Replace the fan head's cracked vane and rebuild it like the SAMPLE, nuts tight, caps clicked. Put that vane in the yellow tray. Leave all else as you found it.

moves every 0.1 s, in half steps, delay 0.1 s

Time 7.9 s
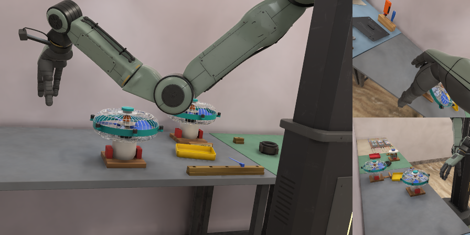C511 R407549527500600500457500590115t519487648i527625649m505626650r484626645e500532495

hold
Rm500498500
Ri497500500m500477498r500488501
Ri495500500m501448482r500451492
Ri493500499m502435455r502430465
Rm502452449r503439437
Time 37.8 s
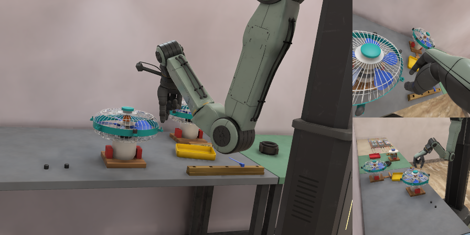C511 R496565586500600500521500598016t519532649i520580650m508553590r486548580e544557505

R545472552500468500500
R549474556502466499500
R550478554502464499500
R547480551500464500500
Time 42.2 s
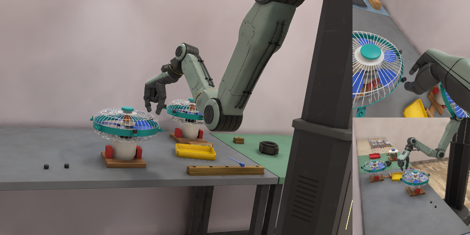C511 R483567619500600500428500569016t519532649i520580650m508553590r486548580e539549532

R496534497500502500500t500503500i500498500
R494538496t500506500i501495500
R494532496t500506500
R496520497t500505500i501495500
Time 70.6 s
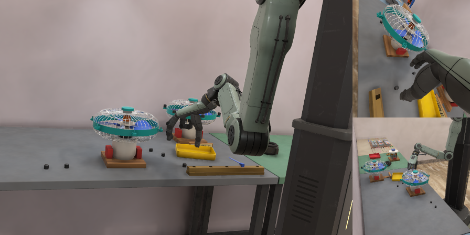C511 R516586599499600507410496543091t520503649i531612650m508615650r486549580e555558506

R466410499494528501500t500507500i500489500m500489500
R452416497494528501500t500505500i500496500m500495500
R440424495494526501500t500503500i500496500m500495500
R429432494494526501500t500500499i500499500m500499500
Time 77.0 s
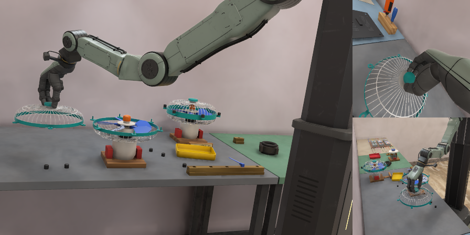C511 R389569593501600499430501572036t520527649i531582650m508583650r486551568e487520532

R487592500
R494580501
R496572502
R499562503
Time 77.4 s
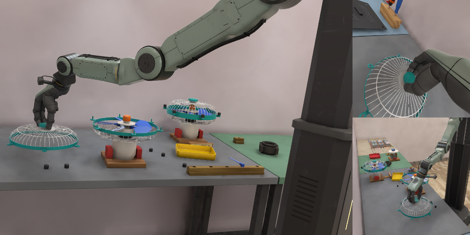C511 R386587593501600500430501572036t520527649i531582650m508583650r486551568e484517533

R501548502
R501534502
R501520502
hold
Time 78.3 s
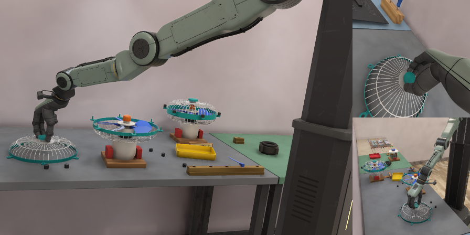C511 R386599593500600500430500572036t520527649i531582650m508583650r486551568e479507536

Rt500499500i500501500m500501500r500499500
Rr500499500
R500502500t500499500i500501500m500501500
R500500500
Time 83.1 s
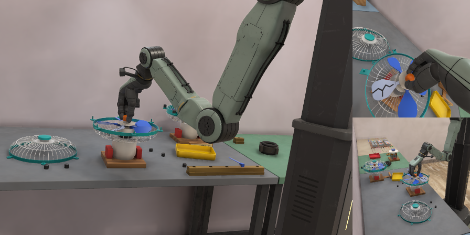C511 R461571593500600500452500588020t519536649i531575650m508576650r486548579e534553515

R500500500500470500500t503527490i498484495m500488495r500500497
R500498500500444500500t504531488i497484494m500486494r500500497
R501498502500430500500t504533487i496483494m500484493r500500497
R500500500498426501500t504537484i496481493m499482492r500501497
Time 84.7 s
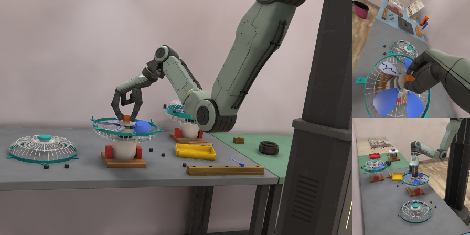C511 R459571593500600500401500516025t520530650i531574650m506575649r486550569e533549528

R470502525500504500500t500506498i500507500m500506500r500500501
R469502528t498508497i500509500m501510500r500499505
R465502524501504502500t496510497i500511500m501512500r500499507
R463500511t498511498i499511501m501512501r500499507
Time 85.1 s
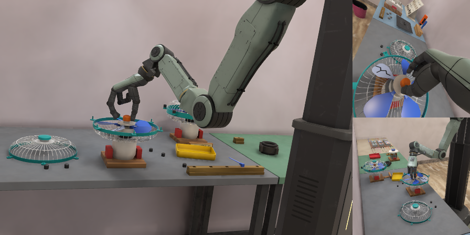C511 R455571597501600499401501517047t520515650i531580650m507581649r486550571e530547532

R464498495500504500500t504507499i499510501m501510501r500499505
R472498478502504499500i500507500m501506501r500500503
R483500475502504499500t506498500m501502500r500500502
R496502473500506500500t506495501
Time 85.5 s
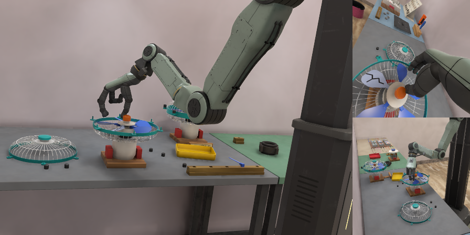C511 R448571598500600500402500518048t516526647i531593650m508594650r486548578e526545533

R505502473t505493501
R516504477500504500500t503491501
R523502482500504500500t501491501
R528502493500504500500t498490501
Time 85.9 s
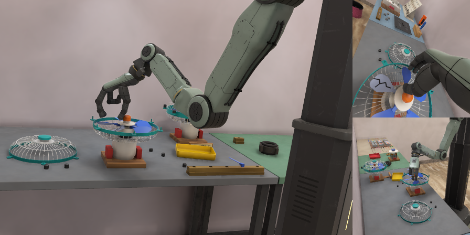C511 R448571592500600500402500521050t523525648i531594650m508594650r486549579e528548529

R529500504500504500500t497493501
R525502515t496495500
R518500523500502500500t496498500
R507500528500502500500t496501500
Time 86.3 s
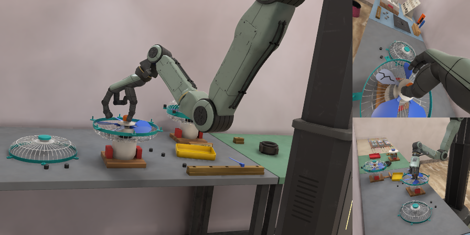C511 R454571592500600500403500523060t523514649i531594650m509594650r486549579e531549527

R498500528499502498500t496503500
R487500524499502498500t496505500
R478498519500502500500t497507500
R471498509501502502500t499509500
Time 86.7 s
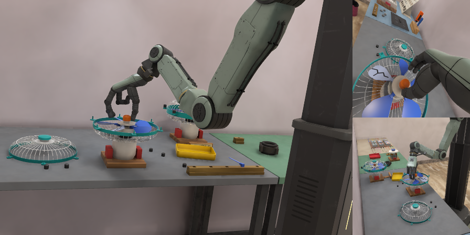C511 R455571597500600499403500525064t519511649i531594650m509594650r486549579e530547531

R468498498503504501500t502511500
R471500485t505511500
R476500474500502500500t509509500
R488502466498504501500t511504500
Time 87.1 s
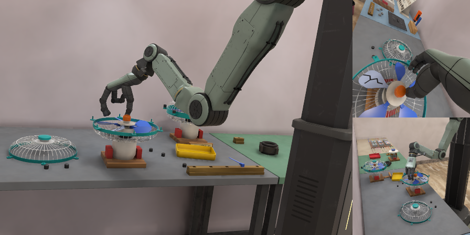C511 R449571599500600501404500526055t511520648i531594650m509594650r486549579e527546532

R501502466t511498501
R514502473500504500500t507495501
R523502482t503493501
R525502492500502500500t500494501
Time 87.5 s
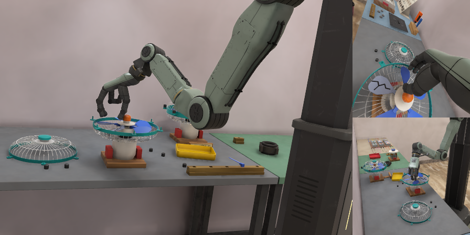C511 R448571593500600500404500528050t524525648i531594650m509594650r486549579e528548528

R525500501499504498500t497494500
R523500511t496495500
R519500522500502500500t495496500
R511498528t494498500
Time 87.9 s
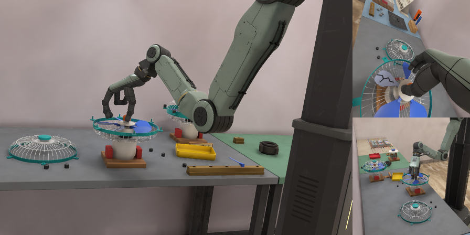C511 R454571593500600500405500530057t525518649i531594650m509594650r486549579e531550526

R499498531500502500500t493501500
R488500530t493504499
R480500523500502500500t495507499
R472498511t498509499
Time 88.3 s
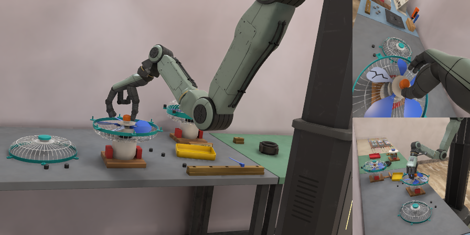C511 R455571598500600500405500532064t518511649i531594650m509594650r486549579e530548529

R469498499500502500500t502510500
R470498488t505510500
R474498477501502502500t509509501
R484500468500504500500t512505501
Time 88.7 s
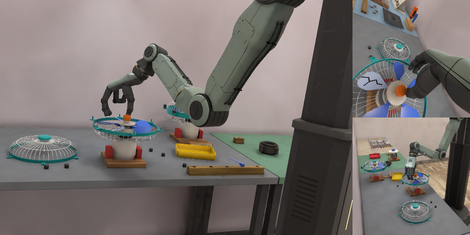C511 R450571600500600500406500533056t510519648i531594650m509594650r486549579e527546531

R497502466500504500500t512499501
R510502471500504500500t509493501
R522502481t504493501
R525500492500502500500t501493500
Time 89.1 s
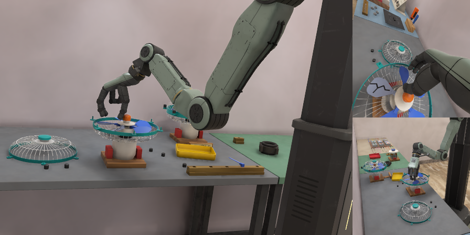C511 R448571594500600500406500535050t523525648i531594650m509594650r486549579e528548527

R525500501500504500500t498495500
R523500511t496496500
R520500519500502500500t495497500
R512500525t494499500
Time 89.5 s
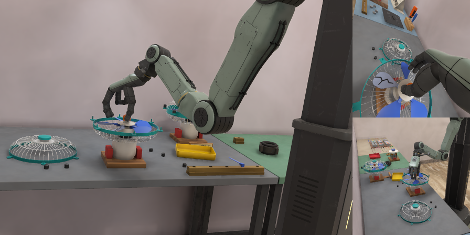C511 R454571593500600500407500537057t525518649i531594650m509594650r486549579e531550525

R501498530500502500500t493501500
R490498529500502500500t493504500
R481498525500502500500t494507500
R471498514t498509499
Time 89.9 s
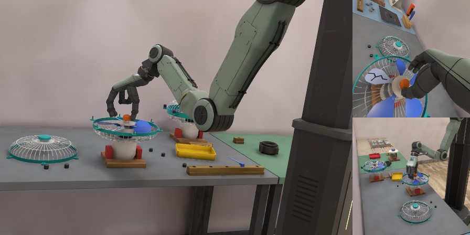C511 R455571599500600500408500539064t518511649i531594650m509594650r486549579e531549528

R468498502500502500500t501510499
R471500490t505510500
R473500480500502500500t508508500
R482500471t512504501
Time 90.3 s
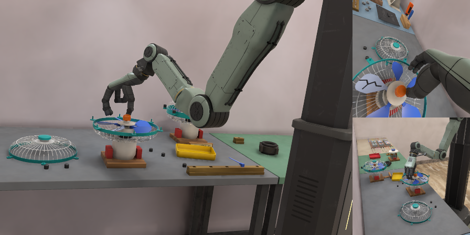C511 R450571601500600500408500540055t510520647i531594650m509594650r486549579e528547530

R494502465501504502500t512498501
R508502470t510494502
R519502480500504500500t505492501
R526500490t501493501
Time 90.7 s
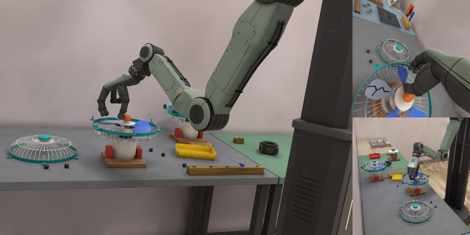C511 R448571595500600500409500541049t523526648i531594650m509594650r486549579e528549526

R530502497500502500500t497500500i500498500m500498500
R533498504500502500500t495504500i500495500m500495500
R538498506t494500500
R534496501500502500500i500495500m500495500
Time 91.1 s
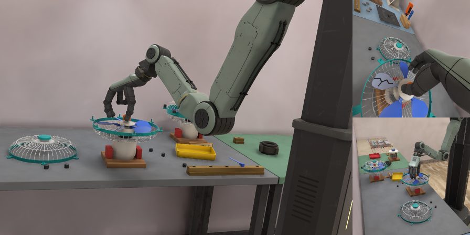C511 R455571593500600500410500544051t525522649i531592650m508592650r486549579e532551524

R527498496t497504500i499499500m500499500
R515500495t500518497i499493499m499494498r500500498
Rt499501500i500499500m500499500r500500501
Rt499500500r500500501
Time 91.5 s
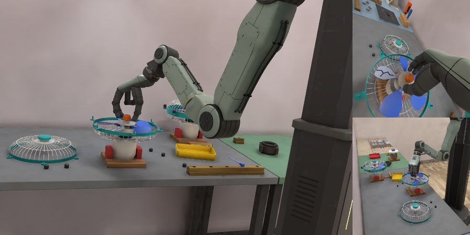C511 R461570593500600500410499545042t520527649i530587650m508587649r486549579e535552522

Rt499493501
Rt500501500i500499500m500499500
R498498501t500505500i500495500m500495500
hold
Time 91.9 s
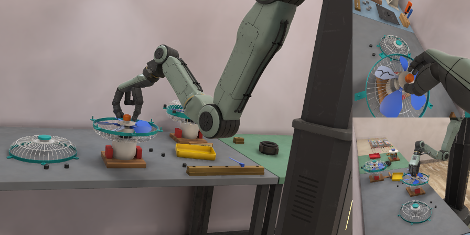C511 R461570593500600500410500544041t519526649i531587650m508587650r486549580e535552522

Rt500504500i500495500m500496500
Rt500504500i500495500m500495500
Ri500495500
Rt500504500i500495500m500495500
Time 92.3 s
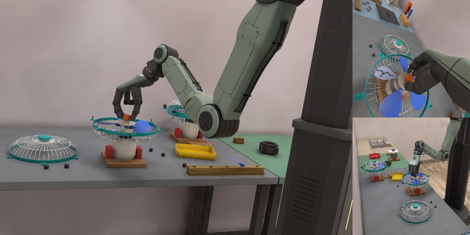C511 R461570593500600500410500544031t519531649i531581650m508582650r486549580e535552522

Rt500504500i500495500m500495500
Rt500499500i500495500m500495500
Rt500499500i500495500m500501500
Rt500504499i500499499m500498499
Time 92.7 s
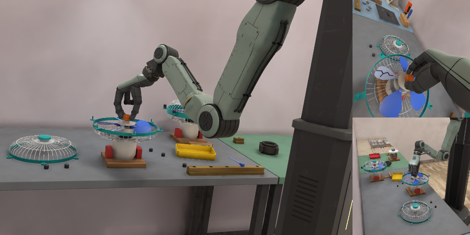C511 R461570593500600500410500544023t519533649i531574650m508576650r486549580e535552522

R500500500500496500500t501512498i499497499m500496498r500500497
R500500500500476500500t501516496i499496498m499493497r500500496
R500498500500456500500t501512497i499496499m499494498
R500498500500448500500t501512497i499495499m500494498r500500497
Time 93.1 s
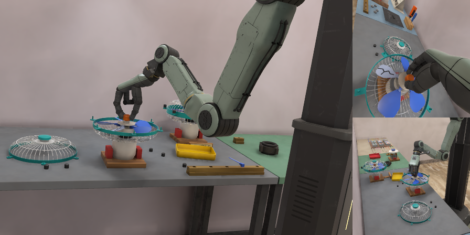C511 R461570593500600500406500533020t520536649i531574650m508576650r486549577e535551524

R499494503498448501500t500513497m500493498r500500497
R498482501498468501500t500515496i499494498m500493497r500500497
R498470501500490500500m500492497r500501497
R498462501r500501497
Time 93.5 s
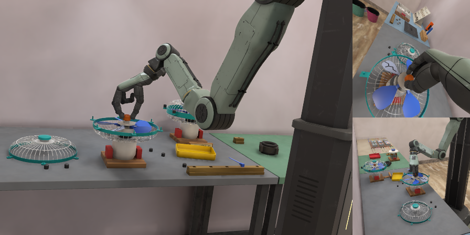C511 R461568593500600500400500504018t521536649i531573650m508575649r486549573e533548531

R499470498t500510497i499496499r500501497
R500486500t500503499i500498500m500498500r500501497
Rt499489504i501505502m500504503r500499509
Rt499493504i501502502m500501503
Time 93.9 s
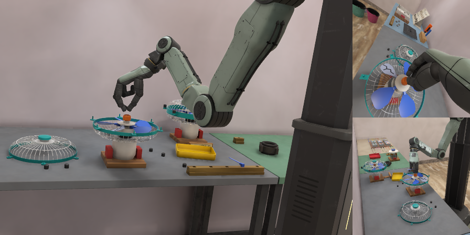C511 R460563593500600500400500504000t520550645i530567648m508568647r486550570e531547533

Rt499496503i501500501m500499502
Rt500503501i500496501m500496501
Rt500505500i500495500m500495500
Rt500505500i500495500m500495500
